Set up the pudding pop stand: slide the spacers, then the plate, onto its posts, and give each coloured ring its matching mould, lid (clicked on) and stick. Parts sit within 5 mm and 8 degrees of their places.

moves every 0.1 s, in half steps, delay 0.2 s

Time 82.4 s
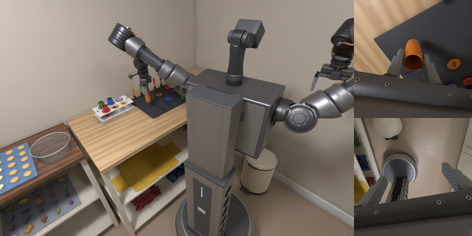C536 R671622451500600500578500437110e675546388 L434655538501600500497500600035e430551485

L381486478
L381488480
L381490480
L383494480
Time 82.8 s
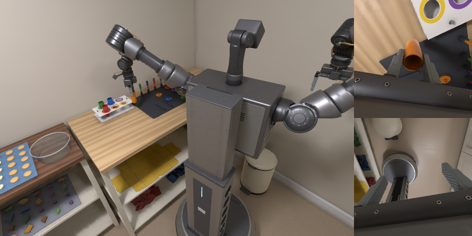C536 R671622451500600500578500437110e675546388 L411653534501600500497500600035e429552481

L389498479
L412506485
L443512490
L474510497
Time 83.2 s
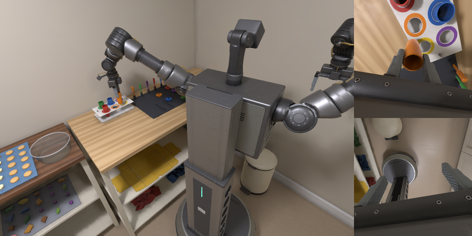C536 R671622451500600500578500437110e675546388 L388651530501600500497500600035e427555484

L492504499
hold
hold
hold
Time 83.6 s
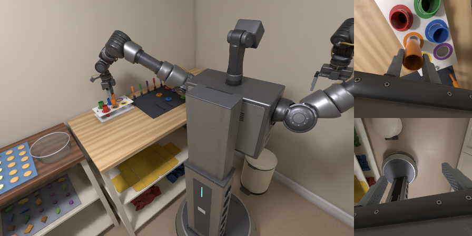C536 R671622451500600500578500437110e675546388 L380653528500600500497500600035e425559487

L500510502
L500522502
L500538502
L500548500
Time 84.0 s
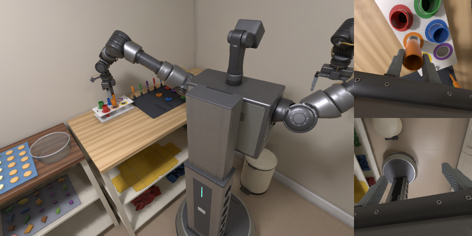C536 R671622451500600500578500437110e675546388 L380653528500600500497500600035e425559487

L500554500
L500552500
L500540500
L500526500
